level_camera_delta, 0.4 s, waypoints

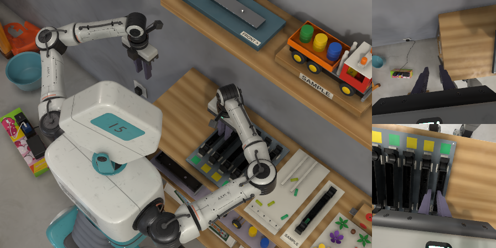R 100 1704 947, -1 100 1, -74 -1 68, 18. L -186 1601 1149, 1 100 0, 74 0 -68, 35. Base. Camera 1734, -2 86 50, 100 2 0

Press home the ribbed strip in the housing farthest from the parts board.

R501492501499501499495 L502501501499500500500 B500500500
